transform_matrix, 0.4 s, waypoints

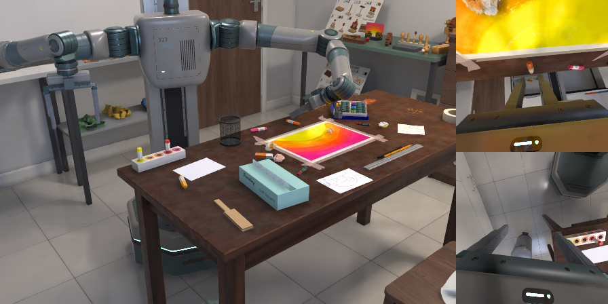R 484 -423 168, 0 0 -100, 0 100 0, 128. L 368 434 53, -73 -37 -57, 46 -89 0, 36. Base. Camera 1997 -348 686, -87 26 -41, 29 96 -2
right matrix: -1.000 0.000 -0.002 0.484 0.000 1.000 -0.001 -0.423 0.002 -0.001 -1.000 0.168; gripper: 0.128
left matrix: 0.513 0.456 -0.728 0.368 0.260 -0.890 -0.374 0.434 -0.818 0.002 -0.575 0.053; gripper: 0.036
base: 0.000 0.000 0.000

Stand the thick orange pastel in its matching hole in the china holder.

right matrix: -1.000 0.000 -0.003 0.484 0.000 1.000 -0.001 -0.423 0.003 -0.001 -1.000 0.168
left matrix: 0.511 0.456 -0.729 0.369 0.267 -0.890 -0.369 0.434 -0.817 -0.006 -0.577 0.018
